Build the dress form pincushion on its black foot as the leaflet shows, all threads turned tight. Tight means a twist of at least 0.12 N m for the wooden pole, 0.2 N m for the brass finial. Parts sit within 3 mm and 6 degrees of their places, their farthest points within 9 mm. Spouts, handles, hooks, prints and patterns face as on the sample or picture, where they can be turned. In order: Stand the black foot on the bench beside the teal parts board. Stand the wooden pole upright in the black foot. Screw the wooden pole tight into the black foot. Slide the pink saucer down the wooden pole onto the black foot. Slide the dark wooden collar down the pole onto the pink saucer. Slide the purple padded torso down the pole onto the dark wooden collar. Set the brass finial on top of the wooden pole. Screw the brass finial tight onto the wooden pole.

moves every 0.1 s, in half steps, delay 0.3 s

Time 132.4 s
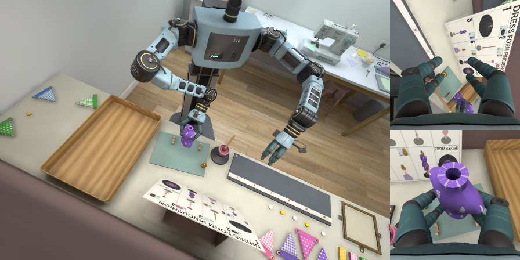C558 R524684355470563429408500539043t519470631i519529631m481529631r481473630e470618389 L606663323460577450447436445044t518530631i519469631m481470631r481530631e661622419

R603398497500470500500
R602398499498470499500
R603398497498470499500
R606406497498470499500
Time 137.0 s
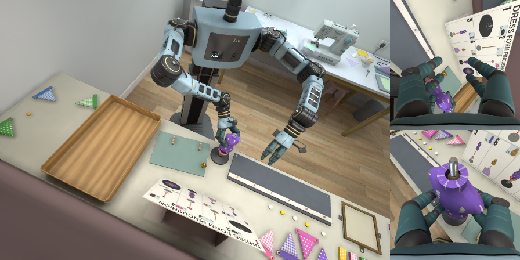C558 R574689352533564431410500457047t519467631i519531631m481531631r481471631e490615384 L606663323460577450447436445044t518530631i519469631m481470631r481530631e662622420

Rt500494500m500509500r500490500
hold
Ri500501500
Rm500501500
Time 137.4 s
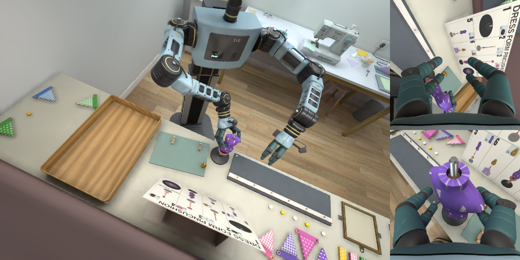C558 R574689352533564431410500457078t519452631i519546631m481546631r481454631e490615384 L606663323460577450447436445044t518530631i519469631m481470631r481530631e662622420

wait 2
R490496518
R479492537
R466488563
R453488576498498499500
R429502561498492496500
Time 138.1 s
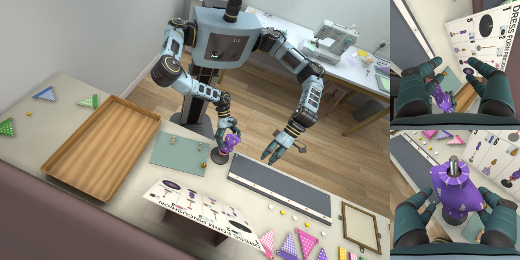C558 R574689353533564431410499457079t519452631i519548631m481548631r481453631e490615384 L606663323460577450447436445044t518530631i519469631m481470631r481530631e662622420

R406520532499486492500
R390536495500484490500
R390546466500482487500
R405554442498484490500
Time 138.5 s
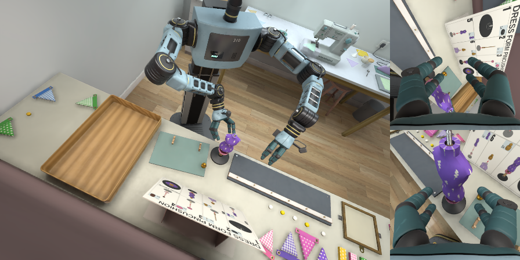C558 R566687363535563431411500455079t519452631i519548631m481548631r481453631e484614385 L606663323459577450447436445044t518530631i519469631m481470631r481530631e662622420

R425562425494486492500
R456566409490490497500
R483568401486492499500
R506566401484496500500
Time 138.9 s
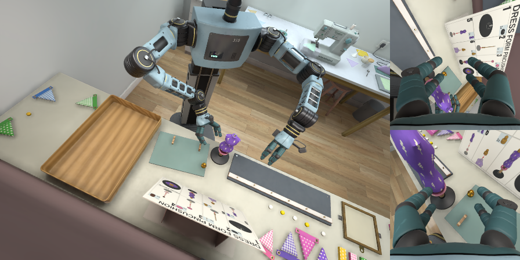C558 R550695357546560434416505447079t519452631i519548631m481548631r481453631e465616392 L606663323460577450446436445044t518530631i519469631m481470631r481530631e661622419

R517562410486496501500
R523556428490498500500
R522546448493498499500
R517530470
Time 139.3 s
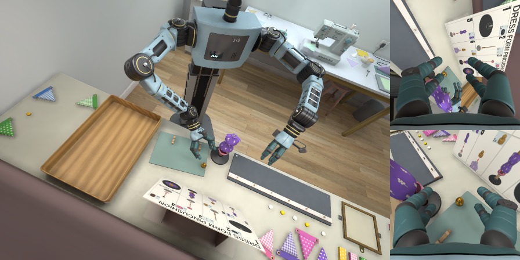C558 R547706342549555432418502443079t519452631i519548631m481548631r481453631e463623393 L606663323460577450447436445044t518530631i519469631m481470631r481530631e661622419

hold
hold
hold
hold
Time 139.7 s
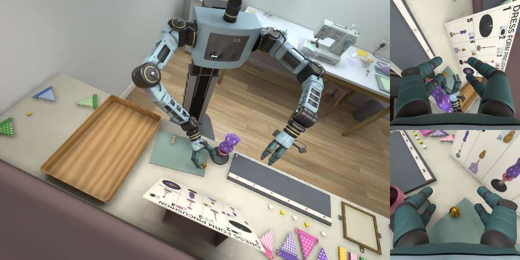C558 R549713333550552431419500441079t519452631i519548631m481548631r481453631e470631391 L606663323460577450447436445044t518530631i519469631m481470631r481530631e662622420

hold
hold
hold
R502498501
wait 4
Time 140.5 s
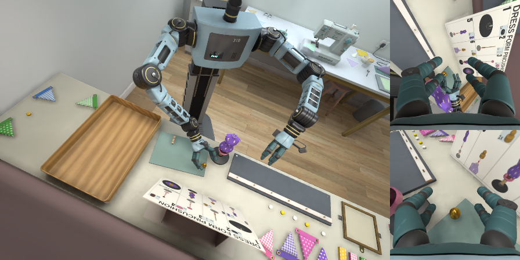C558 R550713333550552431419500442079t519452631i519548631m481548631r481453631e471631390 L606663323460577450447436445044t518530631i519469631m481470631r481530631e662622420

R499514502t500511500i500487500m500488500r500512500
R499528502
R499542502t500511500i500488500m500489500r500512500
R500546503t500511500i500489500m500488500r500511500
R499544504t500503500i500495500m500496500r500504500
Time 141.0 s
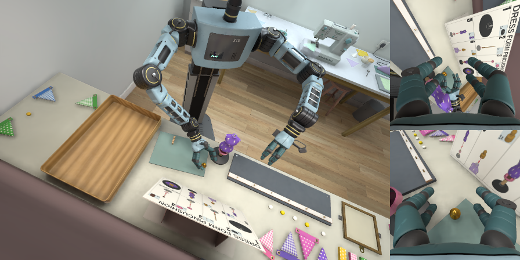C558 R550714332550552431419500442068t519458631i519542631m481543631r481458631e471632390 L606663323460577450447436445044t518530631i519469631m481470631r481530631e662622420

R500536503t500507499i500489499m500489499r500510499
R499524502t500502500i500498500m500498500r500502500
Rt500507499i500493499m500492499r500508499
Rt500501500i500501500m500501500r500500501
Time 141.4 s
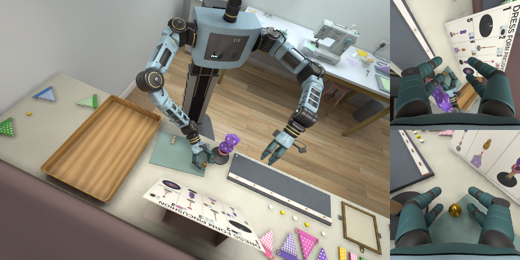C558 R550721332550552431419500442047t519468631i519531631m481532631r481468631e473637391 L606663323460577450447436445044t518530631i519469631m481470631r481530631e662622420

Rm500501500r500499500
Rm500502500r500498500
hold
R499500504t500512500i500489500m500488500r500512500
Rm500488500
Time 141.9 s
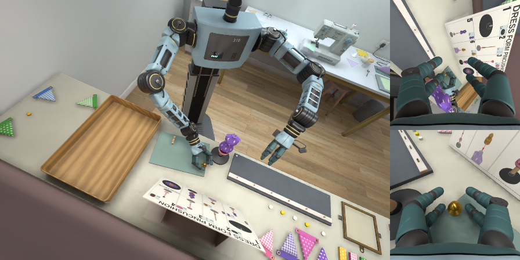C558 R550724332550552431419500442040t519472631i519528631m481528631r481472631e474639392 L606663323460577450447436445044t518530631i519469631m481470631r481530631e662622420

Rt500505500i500495500m500495500r500505500
R497502503t500502499i500495499m500495498r500506498
Rt500503498i500494498m500491497r500509497
Ri500493498
Rt500504499i500494498m500490497r500510497
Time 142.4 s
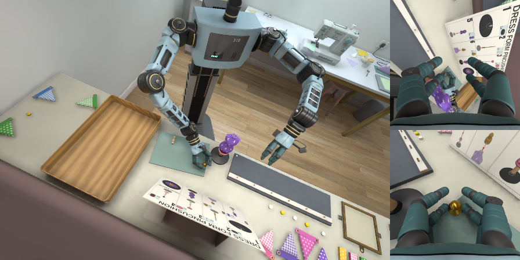C558 R550724333550552431419500442021t519482631i519519631m481521631r481479632e474640392 L606663323460577450447436445044t518530631i519469631m481470631r481530631e662622420

hold
hold
Ri500499500
R502496501
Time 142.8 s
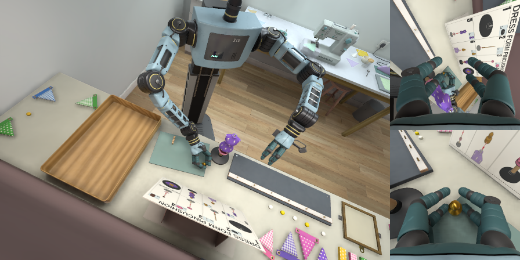C558 R550724333550552431419500442012t519485629i519513629m481520631r481481631e474640392 L606663323460577450447436445044t518530631i519469631m481470631r481530631e662622420

R502482501
R499462502500498500500
R499434502500492500500
R497410503500484500500
R496388507500474500500
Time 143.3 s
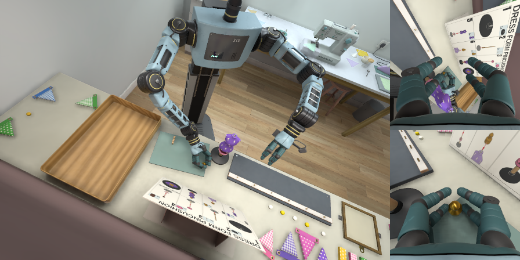C558 R550723333550552431419500442009t519486629i519511628m481520631r481481631e474639392 L606663323460577450447436445044t518530631i519469631m481470631r481530631e661622419

R495372512500464500500
R497364516500456500500
R502360520498452499500
R511360522498452499500
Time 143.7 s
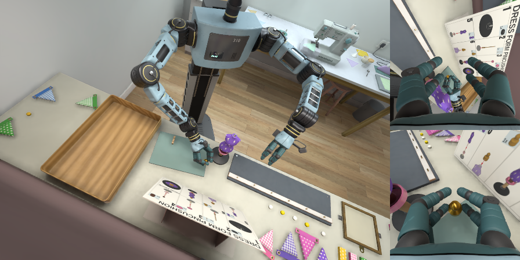C558 R550712333554552434423500436009t519486629i519511628m481520631r481481631e469630391 L606663323460577450447436445044t518530631i519469631m481470631r481530631e662622420

R521362525498454499500
R537366528500458500500
R551372532500460500500
R564378535500462500500e516446500
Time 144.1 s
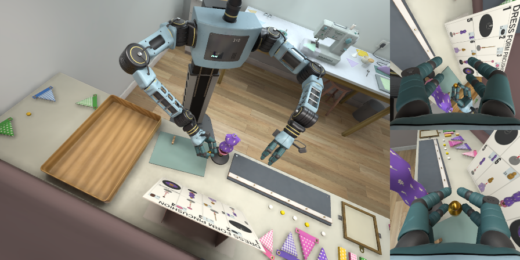C558 R550688336570552451443500418009t519486629i519511628m481520631r481481631e459616395 L606663323460577450447436445044t518530631i519469631m481470631r481530631e662622420

R576388540500464500500e522456495
R584404543500468500500
R585426547500472500500
R578456546500478500500
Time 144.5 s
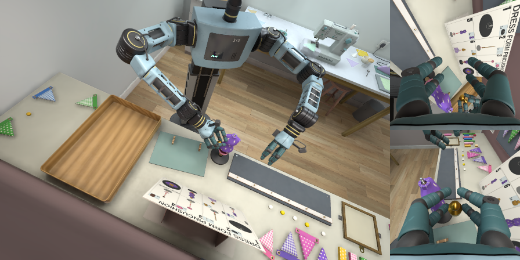C558 R559668341579552467462500408009t519486629i519511628m481520631r481481631e458604397 L606663323460577450446436445044t518530631i519469631m481470631r481530631e662622420

R565482543500484500500
R543496530
hold
hold
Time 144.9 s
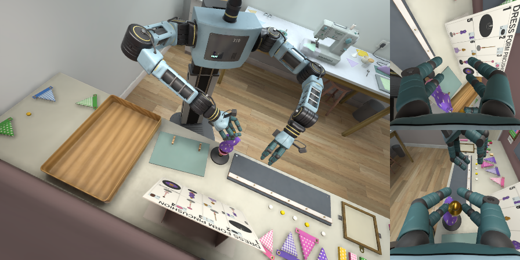C558 R572657348583552479476500403009t519486629i519511628m481520631r481481631e464598395 L606663323460577450447436445044t518530631i519469631m481470631r481530631e662622420

hold
R497498503500498500500
hold
R500498503
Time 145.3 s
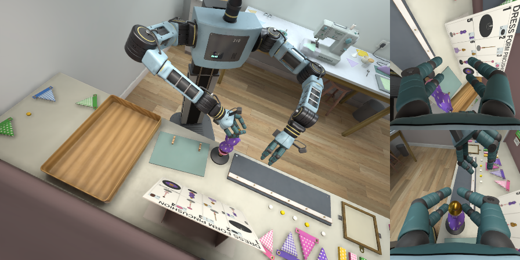C558 R576657351583552482479500402009t519486629i519511628m481520631r481481631e467598393 L606663323460577450447436445044t518530631i519469631m481470631r481530631e662622420

hold
R500500503
R500504503500500503500
R502506501501500506500
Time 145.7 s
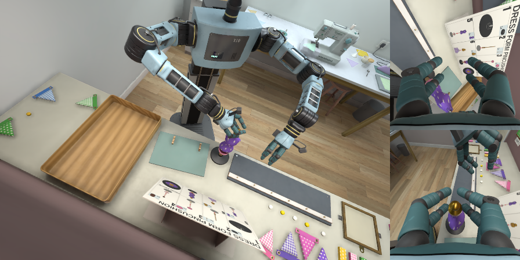C558 R576657351583552483479500402009t519486629i519511628m481520631r481481631e467598393 L606663323460577450447436445044t518530631i519469631m481470631r481530631e662622420

R502508501
R500510503
R500512503
R497512503
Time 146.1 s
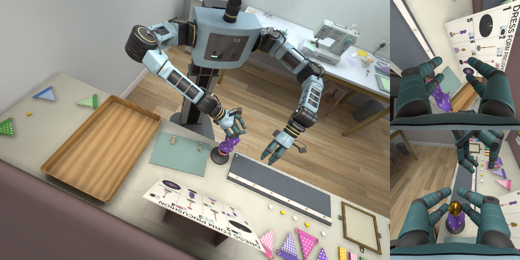C558 R576658351583554483480500402009t519486629i519511628m481520631r481481631e468598393 L606663323460577450447436445044t518530631i519469631m481470631r481530631e662622420

R497510503
R497510503
R500510503
R500508503
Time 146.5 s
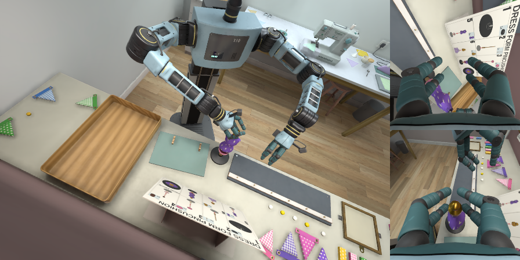C558 R576660351582554483480500402009t519486629i519511628m481520631r481481631e469598393 L606663323460577450447436445044t518530631i519469631m481470631r481530631e662622420

hold
R499502502
hold
hold
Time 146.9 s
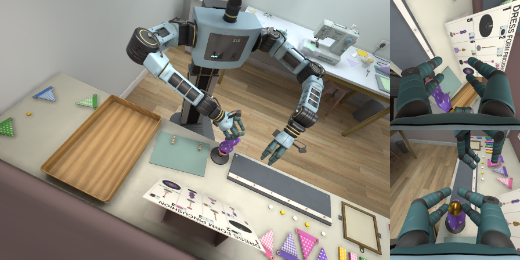C558 R576661351582554483479500402009t519486629i519511628m481520631r481481631e469599392 L606663323460577450447436445044t518530631i519469631m481470631r481530631e662622420

hold
Rt500499501i500502501m500492498r500508498
Rt500493501i500508502m500499499r500501499
Rt500487501i500515502m500506500r500493500
Rt500487501i500516502m500509500r500491500
Rt500491501m500509501r500491500
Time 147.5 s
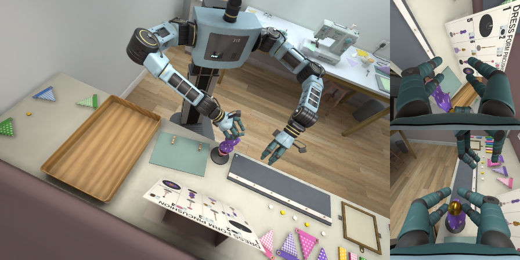C558 R576662351582554483479500402010t519486630i519512629m481520631r481480631e469599392 L606663323460577450447436445044t518530631i519469631m481470631r481530631e661622419

Rm500505500r500495500
Rm500502500r500498500
Ri500501500
hold
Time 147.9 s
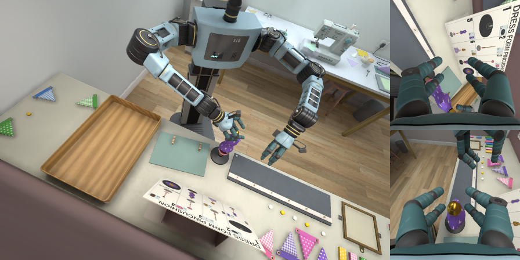C558 R576662351582554483479500402040t519472631i519528631m481528631r481472631e469599392 L606663323460577450447436445044t518530631i519469631m481470631r481530631e661622419

hold
R479494506t500491500i500509500m500509500r500492500 L494496508511484506500
R459494512500504500500 L487494513524466512500
R431500524500510497500 L476490519539444522500
R420516535498520493500 L467486527551424526500
R429550548497528487500 L460484532558408530500
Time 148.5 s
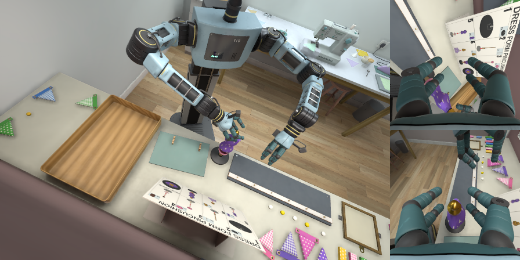C558 R575662351582555483479500402050t519467631i519533631m481533631r481467631e469599392 L606663323460578451450437441044t518530631i519469631m481470631r481530631e661622419

R450584560497532485500 L458482535561396530500
R469610565497534485500e492556491 L455484536561386530500
R482622566497536485500e509582476 L455482536561382527500
R492628560496538486500e512612473 L454482537556378523500
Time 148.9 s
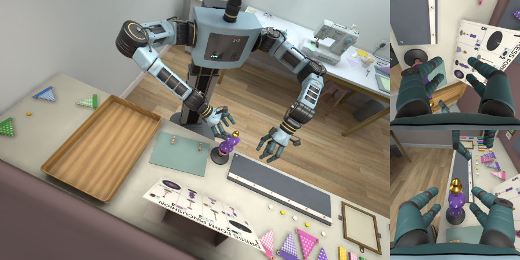C558 R564665356582551473469500405059t519462631i519537631m481537631r481463631e459598398 L601661327467585458489453413044t518530631i519469631m481470631r481530631e659619417

R498630553496542486500e527636473 L451480540554376519500
R509632536495550488500e555650471 L450478542550374515500e440464466
R522632518495558491500 L449478543548372511500
R539620491494566495500 L446478544543372507500
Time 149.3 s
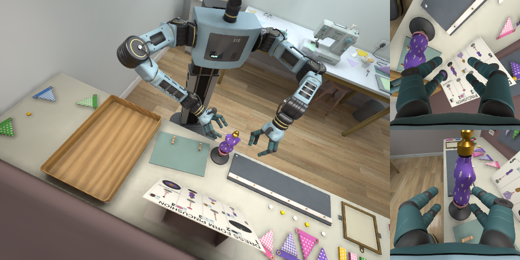C558 R561685365579543456451502413059t519462631i519538631m481538631r481463631e459609396 L594659333478593470552485416044t518530631i519469631m481470631r481530631e652615412

R551608470496568499500 L447480545540372502500
R558592449494566501500 L450482542535376498500
R557578438495560503500 L453486539531382494500
R549558437496548502500 L460496532524398493500
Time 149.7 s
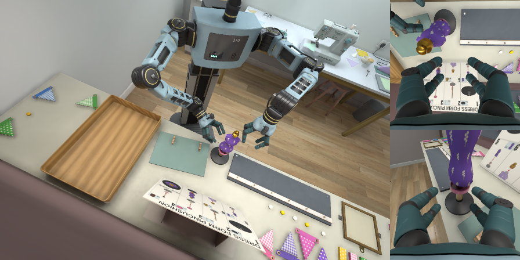C558 R564705366563538433426503432059t519462631i519538631m481538631r481463631e470633391 L586656340489598484595506469044t518530631i519469631m481470631r481530631e643609407

R538540441497536500500 L468508526518418491500
R524522458 L482526516511448493500
L490540510
L498550506
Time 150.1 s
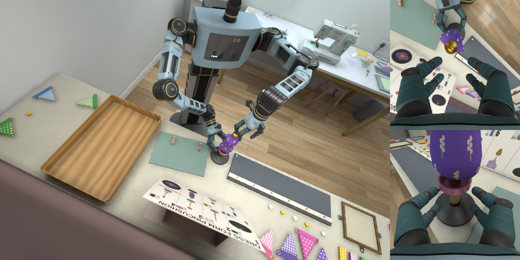C558 R571717358541536416410500456059t519462631i519538631m481538631r481463631e490650392 L579654345497600495597504526044t518530631i519469631m481470631r481530631e632606404

L500552503
L502544501
L502534501
L500520503499500502500
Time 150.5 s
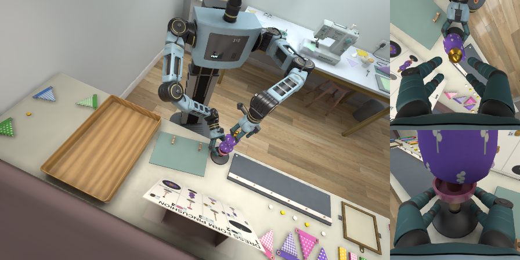C558 R574720352534536413407500464059t519462631i519538631m481538631r481463631e496653394 L577661347501600500588499547044t518530631i519469631m481470631r481530631e629608403

hold
hold
hold
hold
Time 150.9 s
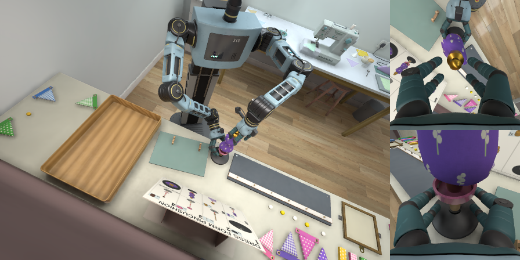C558 R574720352534536413407500464059t519462631i519538631m481538631r481463631e496653394 L577666347501600500588500547044t518530631i519469631m481470631r481530631e629610403

hold
hold
L499498504
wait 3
R502504501
R503516497
R503522497
R503524497
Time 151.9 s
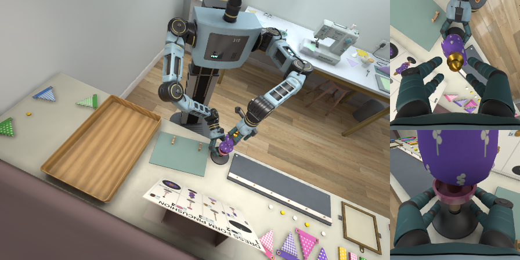C558 R574720352534536413407500464059t519462631i519538631m481538631r481463631e496653394 L577666347500600500588500547044t518530631i519469631m481470631r481530631e630611403

R502520501499500502500
R500520503
R499520502
R499520502r500499501
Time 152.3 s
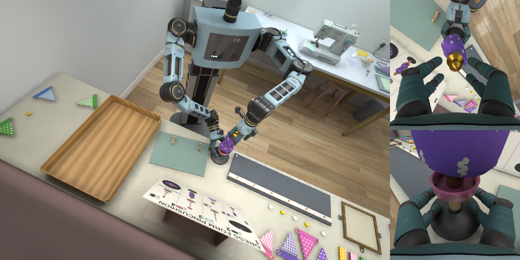C558 R575723351534535413407500464059t519462631i519538631m481538631r481463631e497655395 L577666347500600500588500547044t518530631i519469631m481470631r481530631e630611403

Rm500499501r500498501
Rm500498501
hold
hold
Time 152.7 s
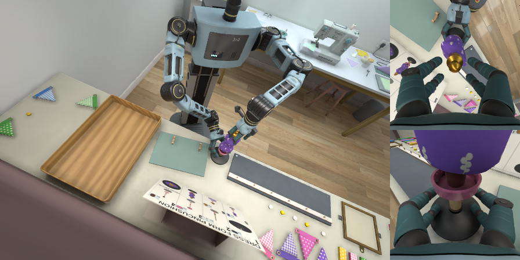C558 R575723352534534412407500464059t519462631i519538631m481539631r481464631e498656395 L577666348500600499588500547044t518530631i519469631m481470631r481530631e630611403

R497522500
Rm500498500r500498501
R497518500r500497501
Lt500498500i500503500m500503500r500497500
Lt500488500i500513500m500512500r500488500
R500516500 L501500498500504500500m500512500r500488500
L503500500500508500500t500494500i500506500m500506500r500494500
L501500498500514500500t500497499i500506498m500506498r500494498
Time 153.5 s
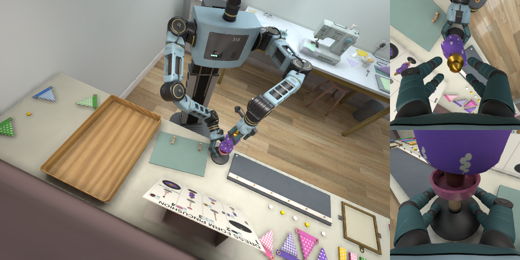C558 R575723352534534412407500464059t519462631i519538631m481538631r481462631e498656395 L577666348500600500588500547044t518530631i519470631m481470631r481530631e630611403

L497500497500524500500t500493497i500512495m500511496r500489496
L495500496501536498500t500489495i500518492m500517493r500483493
Rr500499500 L490500497501566498500i500517493
Rm500499501 L484498497501598498500t500487496i500518493m500510496r500490496
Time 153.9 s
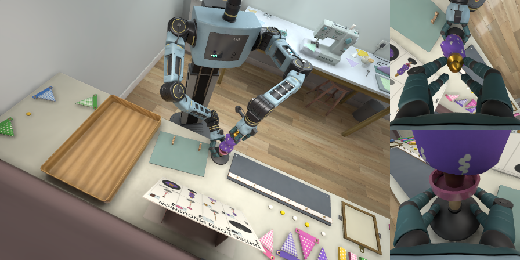C558 R575723352534534412407500464059t519462631i519538631m481537631r481462631e498656395 L577666348500600499590500544025t518521631i519480631m481481631r481520631e630611403

L480498499502626501500m500505499r500495499
L479498503502640501500
L478498508502644501500
L480498512500646500500
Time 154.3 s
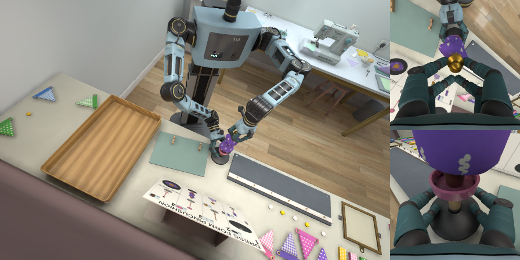C558 R575723351534534412407500464059t519462631i519538631m481537631r481462631e498656395 L576666347501600500599499515021t518519630i519482630m481494626r481506626e628611402

L482498516500646500500
L485500519501646498500
L488500521501646498500
R496516502r500501500 L492500522501646498500
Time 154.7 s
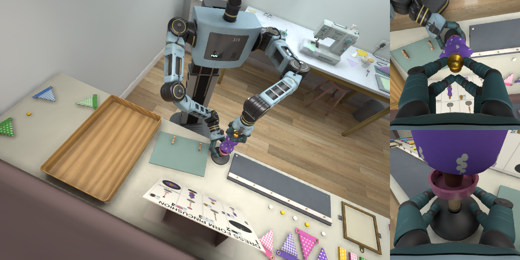C558 R575723351534534412407500464059t519462631i519538631m481537631r481462631e498656395 L572666348500600500581500441021t518519630i519482630m481494627r481506627e626612402

L497498523500646500500
L502498523502646501500
Rm500501500 L505498522502646501500
L509498520501648498500
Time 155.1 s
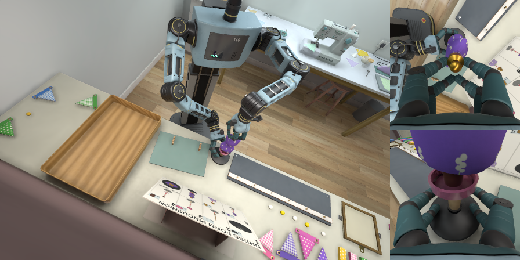C558 R575723351534534412407500464059t519462631i519538631m481537631r481461631e498656395 L571666351501600500513500401021t519519630i519482630m481494627r481506627e627612402

Rr500502501 L512498517501648498500
L517498514501648498500
L518500510501646498500
L521500507500646500500
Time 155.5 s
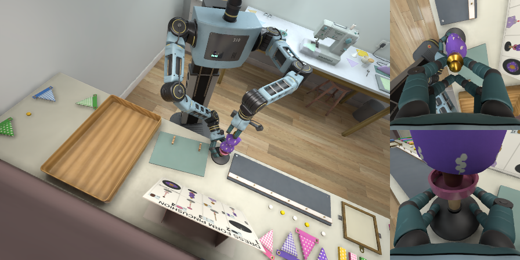C558 R575723351534534412407500464059t519462631i519538631m481537631r481461631e498656395 L572666355500600500438500422021t519519630i519481631m481494627r481506627e631613403

Rr500502500 L520498501500646500500
L521498497500646500500
L519498492501646498500
Rr500502500 L517498488501646498500
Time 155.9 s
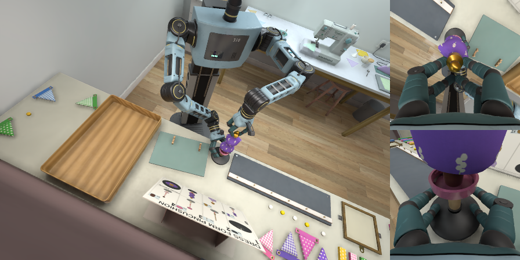C558 R575723351534534412407500464059t519462631i519538631m481537631r481462631e498656395 L575666356501600500400501491021t519518630i519481631m481494627r481506627e634613404

L516498484501648498500
L511500480500648500500
Rr500502500 L508500478500648500500
L503500477500646500500
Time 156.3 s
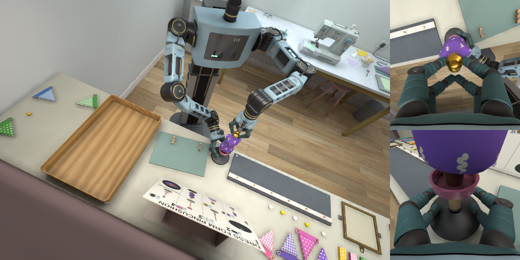C558 R575723351534534412407500464059t519462631i519538631m481538631r481462631e498656395 L578666355501600500425501566021t519518630i519481631m481494627r481506627e636614404

L499498479501646498500
Rm500499500r500502501 L495498478501644498500
L494498482501614498500
L496500489500572500500
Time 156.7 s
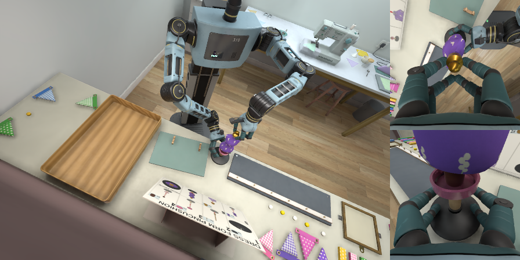C558 R575723351534534412407500464059t519462631i519538631m481538631r481462631e498656395 L579666352500600500496501600021t518518630i519481631m481494627r481506627e635614404

hold
Rr500502500
Rm500498501
hold
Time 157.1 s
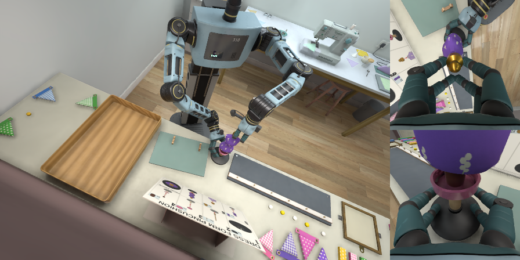C558 R575723351534534412407500464059t519462631i519538631m481538631r481463631e498656395 L579666349501600500556500583021t518518630i519481631m481494627r481506627e632614403

hold
Rm500497500 L502498501502492501500t500493497i500514495m500503498r500497498
L503498503502480501500t500498500i500504499m500501500r500499500
Rr500501500 L506498508500442500500t500501500i500499500m500499500r500501500
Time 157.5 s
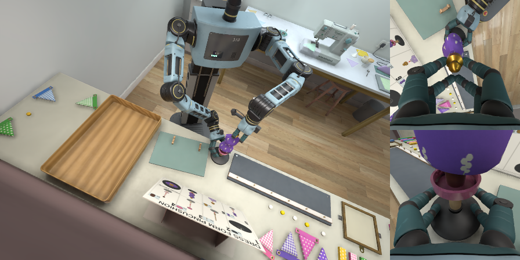C558 R575723351534534412407500464059t519462631i519538631m481539631r481463631e498656395 L578666349501600499563500578021t518518630i519481631m481494627r481506627e632615403

L509500515500400500500t500503500i500497500m500497500r500503500
Rm500496500 L508500519500368500500t500505500i500495500m500493501r500507501
L505500522500354500500t500507500i500494499m500487502r500513502
L499502523499350502500t500504500i500495500m500486503r500513503e515492504
